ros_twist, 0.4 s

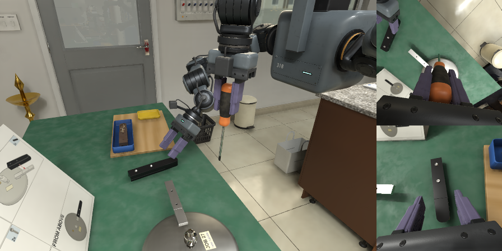R 620 14 68, 70 9 -71, 12 -99 -1, 58. L 545 233 297, 5 0 -100, -50 87 -3, 30. Base. Camera 827 649 499, -36 -81 -45, -91 41 0

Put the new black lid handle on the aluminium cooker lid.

right_twist: {linear: {x: 0.023, y: 0.006, z: -0.039}, angular: {x: -0.02, y: -0.02, z: -0.04}}
right_gripper: {position: 0.048}
left_twist: {linear: {x: 0.000, y: 0.000, z: 0.000}, angular: {x: 0.00, y: 0.00, z: 0.00}}
left_gripper: {position: 0.000}
cmd_vel: {linear: {x: 0.000, y: 0.000}, angular: {z: 0.000}}
